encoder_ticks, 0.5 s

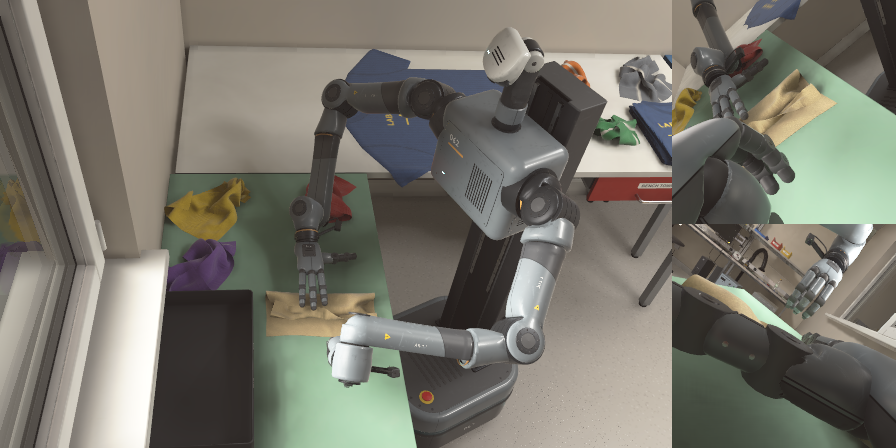R joints 34 64 -77 103 -6 11 57, 486 -67 759, 17 40 -90, 36 82 43, 96, tips 124 2 32, 34 145 94, 6 153 101, -22 145 97. L joints 41 45 -28 84 95 -98 -80, 557 212 845, 0 0 -100, 41 91 0, 41, tips 17 -18 123, 26 -75 125, 6 -75 124, -15 -75 121. Torso joints 608. Base. Camera 1052 847 2133, -39 -58 -72, -87 48 8
2440,2779,1170,3226,1978,2178,2701,96,124,2,32,34,145,94,6,153,101,-22,145,97,2511,2561,1728,3005,3124,935,1137,41,17,-18,123,26,-75,125,6,-75,124,-15,-75,121,608,0,0,2048

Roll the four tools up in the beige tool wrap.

2436,2772,1171,3217,1977,2179,2697,96,124,1,31,33,145,94,6,152,102,-22,145,96,2511,2561,1728,3005,3124,935,1137,41,17,-18,123,26,-75,125,6,-75,124,-15,-76,121,608,0,0,2048
